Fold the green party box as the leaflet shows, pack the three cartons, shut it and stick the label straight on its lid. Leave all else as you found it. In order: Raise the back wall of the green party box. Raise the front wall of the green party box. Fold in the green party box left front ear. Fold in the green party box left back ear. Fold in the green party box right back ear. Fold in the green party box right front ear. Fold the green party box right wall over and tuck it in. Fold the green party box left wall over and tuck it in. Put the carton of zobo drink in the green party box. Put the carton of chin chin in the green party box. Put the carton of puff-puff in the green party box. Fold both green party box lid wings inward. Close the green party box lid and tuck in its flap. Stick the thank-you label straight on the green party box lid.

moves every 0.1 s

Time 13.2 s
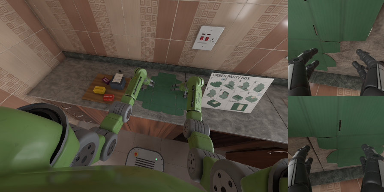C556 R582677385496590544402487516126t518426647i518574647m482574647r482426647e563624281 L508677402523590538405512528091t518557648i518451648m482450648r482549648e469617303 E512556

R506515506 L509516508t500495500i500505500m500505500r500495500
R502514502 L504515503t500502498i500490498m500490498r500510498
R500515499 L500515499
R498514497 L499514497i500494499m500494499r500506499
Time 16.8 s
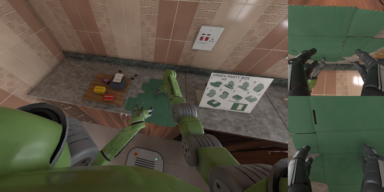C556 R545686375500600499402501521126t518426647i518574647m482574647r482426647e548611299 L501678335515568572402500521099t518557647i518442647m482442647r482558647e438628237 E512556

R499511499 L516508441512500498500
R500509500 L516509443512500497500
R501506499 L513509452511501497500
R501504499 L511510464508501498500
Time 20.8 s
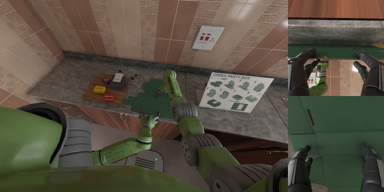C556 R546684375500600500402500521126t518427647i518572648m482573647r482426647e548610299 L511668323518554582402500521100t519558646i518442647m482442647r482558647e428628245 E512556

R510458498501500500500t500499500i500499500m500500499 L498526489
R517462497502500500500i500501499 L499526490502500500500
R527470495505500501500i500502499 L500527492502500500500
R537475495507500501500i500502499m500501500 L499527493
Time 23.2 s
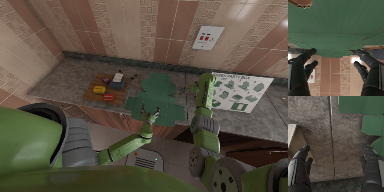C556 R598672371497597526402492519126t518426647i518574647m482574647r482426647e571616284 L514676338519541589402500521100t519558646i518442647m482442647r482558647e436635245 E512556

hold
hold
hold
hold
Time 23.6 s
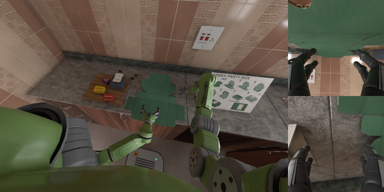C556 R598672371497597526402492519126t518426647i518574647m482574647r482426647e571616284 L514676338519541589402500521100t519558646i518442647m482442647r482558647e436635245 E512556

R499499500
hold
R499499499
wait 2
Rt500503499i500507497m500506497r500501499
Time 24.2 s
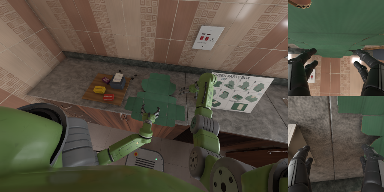C556 R598672371497597526402492519126t518426647i518574647m482574647r482426647e571616284 L514676338519541589402500521100t519558646i518442647m482442647r482558647e436635245 E512556

Rt500504501i500517492m500517492r500508502
Rt500524506i500517491m500517491r500518505
Rt500528507i500514492m500514492r500518505
Rt500529505i500507495m500507495r500518504
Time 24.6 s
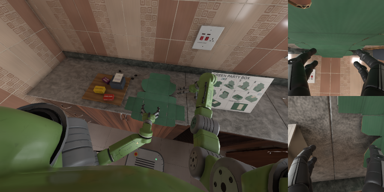C556 R598672371497597526402492519126t518446652i518590639m482590638r482440650e571616284 L514676338519541589402500521100t519558646i518442647m482442647r482558647e436635245 E512556

Rt500531501i500504497m500504497r500518502
Rt500530498r500518501
Rt500529496r500518500
Rt500528493r500518499
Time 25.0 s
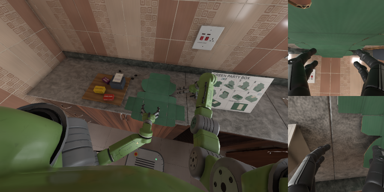C556 R598672371497597526402492519095t518483652i518594636m482594636r482461652e571616284 L514676338519541589402500521100t519558646i518442647m482442647r482558647e436635245 E512556

Rt500524491r500518498
Rt500518491r500518497
Rt500512491r500517496
R501501501t500510490r500517495 L499501499
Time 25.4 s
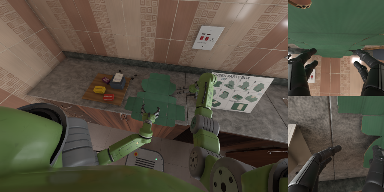C556 R598672371497597526402492519070t518508641i518594636m482594636r482482650e571616284 L514676338519541589402500521100t519558646i518442647m482442647r482558647e436635245 E512556

R506513510t500509489r500516494 L500510499
R512525519t500508487r500516493 L500520499
R511530518t500505490r500515492 L500520500
R506527512r500512493 L500514500
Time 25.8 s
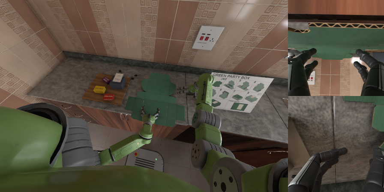C556 R601680377496597525402491519059t518519626i518594636m482594635r482501642e574614291 L514682338519541589402500521100t519558646i518442647m482442647r482558647e437636246 E512556

R499524504r500509494 L500509499
R495519501r500506494 L499508497
R489513501r500504495 L498508498t500499501i500499500
R485507503r500503495 Li500498500
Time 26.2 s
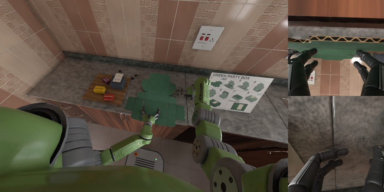C556 R600689379496597525402491519059t518519624i518594636m482594635r482510634e574614293 L515684338520539590402501521099t518559646i518444647m482442647r482558647e438637246 E512556

R478504504r500503495 Li500497500
R473501506t500501499r500503495
R470499507t500501498r500502495 Lt502498501
R469499507t500501498m500502499r500502495 Li500496500
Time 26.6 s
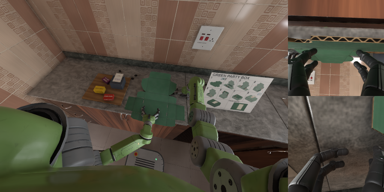C556 R590690382497597526402492519058t518520624i518594636m482593636r482514628e569616293 L515684339519540590402501520099t517559647i518444647m482442647r482558647e438637246 E512556

R469500506t500501498m500503498r500502495
R471497505t500500498m500504498r500502495 Lt502497500i500496500
R480486500t500500497i500501499m500502499r500502495e490505495 Li500495499
R489475493t500500497i500503498m500499501r500501496e494506489 Li500495499
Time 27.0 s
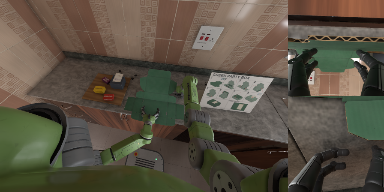C556 R579689383497597526402492519056t518520621i518593637m482597634r482516622e564617292 L514683339518540590402501520100t518560646i518444647m482442647r482558647e438637246 E512556

R495470486t500500496i500505496r500501497e496506485 Lt502496501i500494499e498502498
R496469483i500507495m500499500e496504484
R495474479t500500497i500506495m500499500e496507483 Lt502495501i500494499
R495477476t500500498e496507482 L498508497
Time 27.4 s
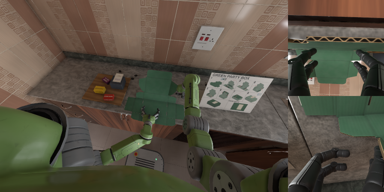C556 R577678376497596526402492519061t518521617i518598633m482595635r482517619e562621285 L515684339519539590402501520100t518559647i518442647m482442647r482558647e438638246 E512556

R494483472t500500498i500499500e495507478 Le499503499
R494487471i500497502 Lt502496500
R494494469t500500499i500494504
R494499469i500494504
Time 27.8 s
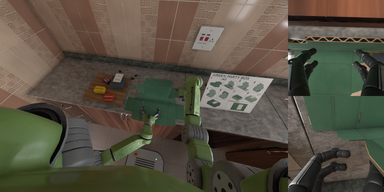C556 R575673365497596526402492519057t518521615i518594635m482594635r482517619e560625274 L515684339519539590402501520100t518558647i518442647m482442647r482558647e438639246 E512556

R496508470t500500499i500495504
R499515472i500499502 Lt502496500
R501522475
R502525478i500501500
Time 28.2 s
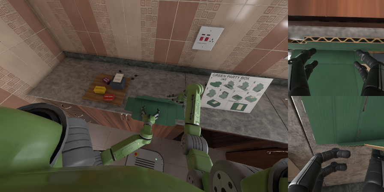C556 R574677354496596526402491520058t518521614i518595636m482594635r482517619e558629264 L515684339519539590402501521100t518558646i518442647m482442647r482558647e438639246 E512556

R502524483i500502498 Lt503495501
R501519488i500506495
R500516491i500506495
R499517490i500506495
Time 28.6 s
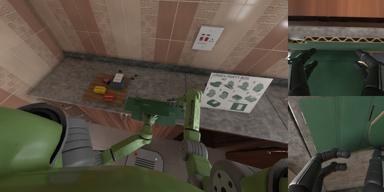C556 R574684350496596527403490521064t518521614i518601631m482594635r482517619e557632259 L514684339519539590402500521100t519558646i518442647m482442647r482558647e438639246 E512556

R497518489i500505495
R496516490i500505495
R497500500i500504496 Lt502494501
R499481513
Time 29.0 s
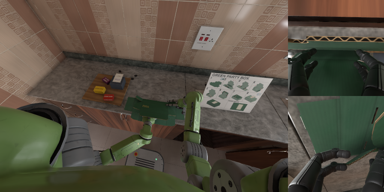C556 R574686348494596526403488522069t518521614i518605627m482594635r482517619e557632258 L514684339519539590402500521100t519559647i518443646m482442647r482558647e437639246 E512556

R498469524 Li500494500
R499467530
R502476534
R506486538
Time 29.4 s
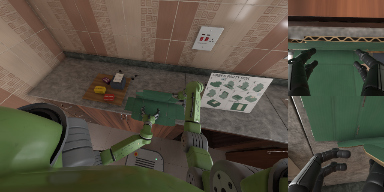C556 R574674360497597526402491520071t518521614i518607625m482594635r482517619e560626270 L515684339519539590402500521100t519557647i518441647m482442647r482558647e438639247 E512556

R509498536
R512505531
R522507518 Lt502496500i500496499
R534506507
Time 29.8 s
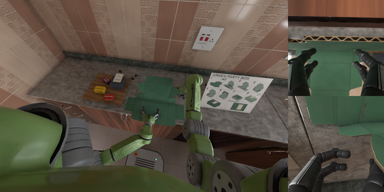C556 R579675372497597525402492519071t518521614i518608624m482594635r482517619e563621282 L515684338519540590402500521100t519557647i518441647m482442647r482558647e438639246 E512556

R543504496
R545503491
R541501488
R534500488
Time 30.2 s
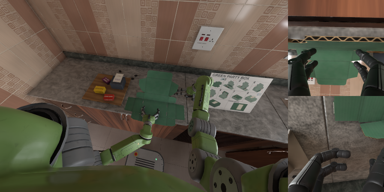C556 R596676369496597525402491519071t518521614i518608624m482594635r482517619e570620282 L514684339519539590402500521100t519558646i518442647m482442647r482558647e438639246 E512556

R522499487
R510499484
R501498470
R497497459
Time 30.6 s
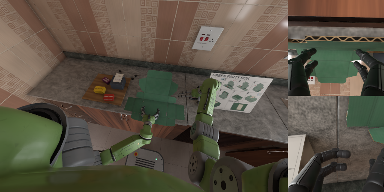C556 R602675361497597526402492519071t518521614i518608624m482594635r482517619e571623276 L514684338519540590402500521100t519558646i518442646m482442647r482558647e438639246 E512556

R496497469
R498499487
R500500499 Lt501496500
hold
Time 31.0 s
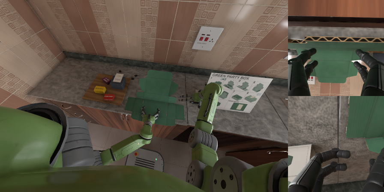C556 R601675354497597526402492519071t518521614i518608624m482594635r482517619e569625270 L515684339519539590402500521100t519558646i518442646m482442647r482558647e438639247 E512556

hold
hold
R500501500 Lt502495501
R501501501
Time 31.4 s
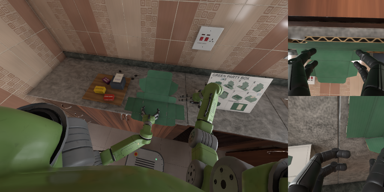C556 R601675354497597526402492519071t518521614i518608624m482594635r482517619e569625270 L515684339519539590402501521100t518558646i518442646m482442647r482558647e438639246 E512556

R501501501
hold
hold
Rt500473525i500441524m500445513r500452527
Rt500444533i500437524m500448512r500444527
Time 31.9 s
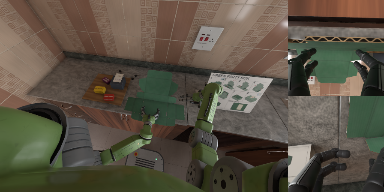C556 R601675354497597526402492519066t518517619i518599632m482586640r482512626e569625270 L514684339519540590402501521100t518558646i518442646m482442647r482558647e438639246 E512556

Rt500443527i500449515m500462507r500443520
Rt500457510i500484500m500494498r500467505
Rt500477503i500505499m500509499r500475501
Rt500476500i500513499m500515499r500478500 Li500496500
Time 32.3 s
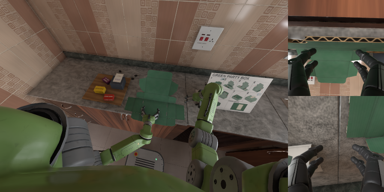C556 R601675354497597526402492519078t518457648i518551647m482550647r482454647e569625270 L514684339519540590402501521100t518558646i518442646m482442647r482558647e438639246 E512556

Rt500479499i500516500m500517500r500481500
Rt500477499i500518500m500518500r500484500
Rt500485499i500510500m500510500r500486499
Ri500507500m500507500 Lt503496501
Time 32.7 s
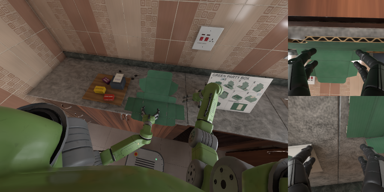C556 R601675354497597526402492519126t518429647i518571647m482571647r482431647e569625270 L515684339519539590402501521100t518558646i518442647m482442647r482558647e438639246 E512556

Rt500497500
Rr500498500
Li500496499
R493500494496500500500 L497502497
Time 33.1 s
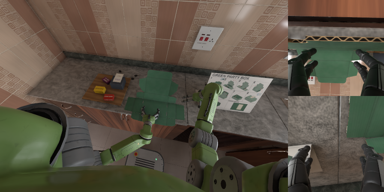C556 R601675354497597526402492519126t518426647i518574647m482574647r482426646e569625270 L514684339519539590402500521100t519558647i518442647m482442647r482558647e438639246 E512556

R482501485489499499500 L495491495499499500500
R471501479484499498500 L493484492499498500500
R465500479482499497500 L494483490499498500500t500501500i500502500
R458501484485499498500 L493491482497499500500t498503499
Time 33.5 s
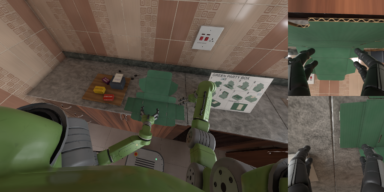C556 R591675346499600507402498519126t518426647i518574647m482574647r482426646e564623270 L512680335517541589402500519100t521555647i518439646m482442647r482558647e434637245 E512556

R452502492e483500501 L491498471496500501500i500503501
R447504499497500500500 L489501460494500501500t498502499
R446504504 L488503453493500501500t499501500
R446504506 L488504456494500501500i500501500
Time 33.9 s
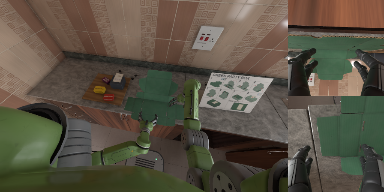C556 R571677345501600500402501519126t518426647i518574647m482574647r482426646e557623270 L508680321517548586402500519100t519558646i518441647m482442647r482558647e425633247 E512556

R446505508 L491505467495500502500
R447506509 L495507480
R448507510 L498511488499499500500
R451507510 L500518494501499499500
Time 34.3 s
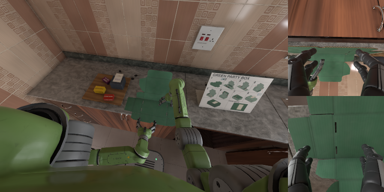C556 R549679349501600500402501519126t518426647i518574647m482574647r482426646e550622272 L506683311516552584402500519100t518558647i518442647m482442647r482558647e421632253 E512556

R456507509 L500524498502500500500
R467508507 L500523501502500500500
R478510504 L501515505
R489512501 L504507512
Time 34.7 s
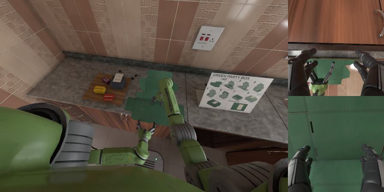C556 R535683352501600500402501519126t518426647i518574647m482574647r482426646e545621276 L506691312516550585402500518100t518558647i518442647m482442647r482558647e424634253 E512556

R496513500 L505503520
R500515499 L505500520
R501514499
R500512499 L500494501501501500500
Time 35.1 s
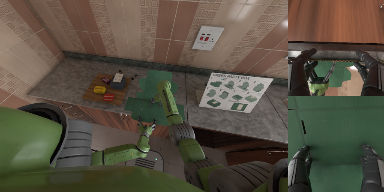C556 R533688353500600500402500519126t518426647i518574647m482574647r482426646e545623277 L507692319516550585402500518100t518558647i518442647m482442647r482558647e426635249 E512556

L499486498503501500500
L500480500504500499500
Rt500501500 L501477503
Ri500500499r500502500 L502476507
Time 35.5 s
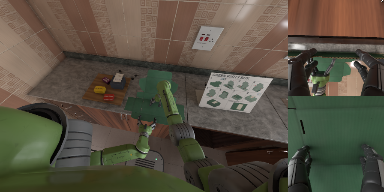C556 R533688354500600500402500519126t518425646i518574647m482573647r482425646e545623278 L507685319517547587402500519099t519558647i518442647m482442647r482558647e425634249 E512556

R501508498r500502501 L503477510
Rt500502501 L504479514
Rm500501499r500502501 L505482517i500499500
Rt500503501i500500501 L505486521
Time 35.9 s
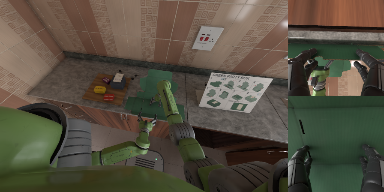C556 R533688354500600500402500519126t518425646i518574646m482573647r482425646e545623278 L508677324517547587402500519100t519558647i518443647m482442647r482558647e426633247 E512556

L506490523
Rt500503501r500502501 L506494525
Ri500499501m500501500 L507498525i500498500
Rt500503502 L506503523
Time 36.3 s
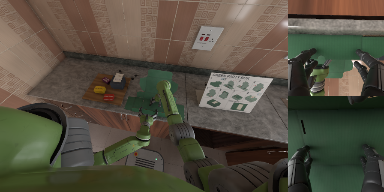C556 R533688354500600500402500519126t519426646i518575646m482575646r482426647e545623278 L510675333517547587402499520100t518558647i518442646m482442647r482558647e431634244 E512556

L505507520
Ri500498501 L503509516
L503509513
L502510511
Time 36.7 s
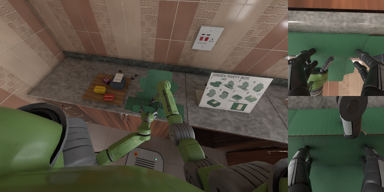C556 R533688354500600501402500519126t519426647i518575646m482575646r482426647e545623278 L511677339517547587402500520101t518558647i518441646m482442647r482558647e436636244 E512556

Rm500500501 L502511510i500501501
L502512508
Ri500497501m500499501
Rt501503501m500498500
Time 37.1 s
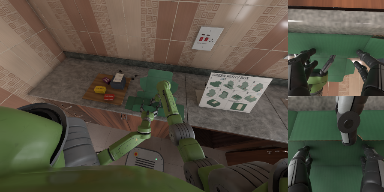C556 R533688355500600501402500519126t518426647i518575646m482575647r482426647e545623279 L512678342518546587402501520102t518559646i518441646m482442647r482558647e438637245 E512556

hold
Rm500498500 L500510506t501498500
Ri500497501 L499504499t502503500i500495501m500494500r500506500
Rm500497501 L497494486t502510500i500488501m500489500r500511500
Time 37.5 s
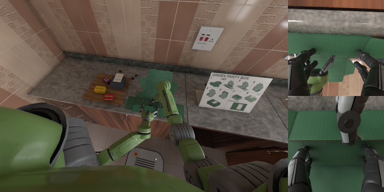C556 R533688354500600501402500519126t518425647i518575646m482575646r482426647e545623279 L512678341518546587402501520102t518559646i518441646m482441647r482559647e437636245 E512556

L494488472499499502500t502516500i500481500m500485500r500515500
Rt501504501i500496501 L492486461t500511500i500483498
Rr500503501 L489490458496499501500t499505500i500489497
L487495463492499502500i500499500
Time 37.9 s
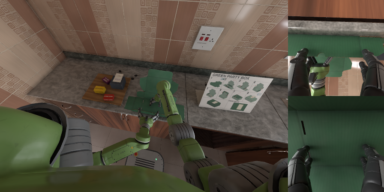C556 R533688354500600500402500519126t518425646i518575646m482575646r482425647e545623278 L508673326517549586402501519126t519574646i518421645m482426646r482574646e426632245 E512556

R501503497t501504501i500496502 L487498474488499503500i500504501e484493501
R501495497m500496501 L488500485484500504500i500506502e494498493
R500491495i500496502m500496502e500499498 L488501492481500504500e503503486
R497490494m500498501e499500495 L488500495480500504500
